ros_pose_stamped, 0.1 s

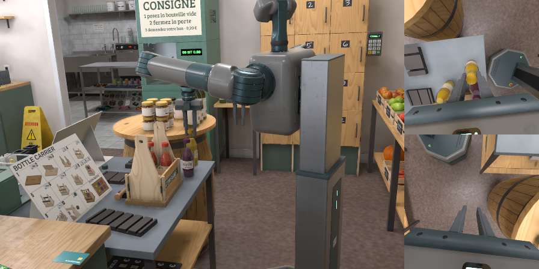R 492 -491 153, 0 0 -100, 98 20 0, 30. L 550 -96 194, 0 0 -100, -94 -33 0, 30. Base. Camera -540 1442 724, 53 -80 -28, -84 -54 -5
right_pose: {position: {x: 0.4918, y: -0.4910, z: 0.1535}, orientation: {x: 0.633, y: 0.774, z: -0.001, w: 0.000}}
right_gripper: {position: 0.0299}
left_pose: {position: {x: 0.5501, y: -0.0962, z: 0.1938}, orientation: {x: 0.816, y: -0.578, z: -0.001, w: 0.001}}
left_gripper: {position: 0.0295}
base: {forward: 0.0000, left: 0.0000, turn_left: 0.000}

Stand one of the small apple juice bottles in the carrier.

right_pose: {position: {x: 0.4911, y: -0.4910, z: 0.1538}, orientation: {x: 0.633, y: 0.774, z: 0.000, w: 0.000}}
left_pose: {position: {x: 0.5490, y: -0.0963, z: 0.2614}, orientation: {x: 0.816, y: -0.578, z: 0.000, w: 0.001}}
left_gripper: {position: 0.0004}
base: {forward: -0.0001, left: 0.0001, turn_left: 0.000}
